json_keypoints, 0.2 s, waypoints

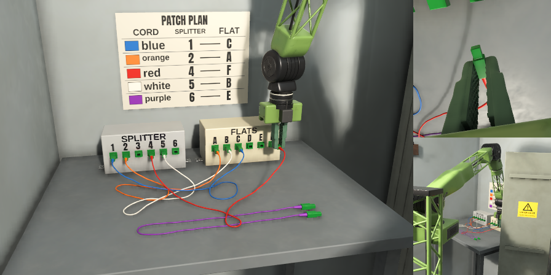R 854 -251 68, 0 1 -100, -50 -87 -1, 11. Base. Camera 297 606 444, 67 -67 -32, -71 -70 -1
{"arm": {"points": [853.7, -251.7, 187.8, 861.5, -237.4, 67.9, 846.2, -264.0, 67.7]}, "base": [0.0, 0.0, 0.000]}

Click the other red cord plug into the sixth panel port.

{"arm": {"points": [865.1, -265.6, 174.8, 870.9, -256.2, 54.8, 859.8, -272.9, 54.7]}, "base": [0.0, 0.2, 0.000]}
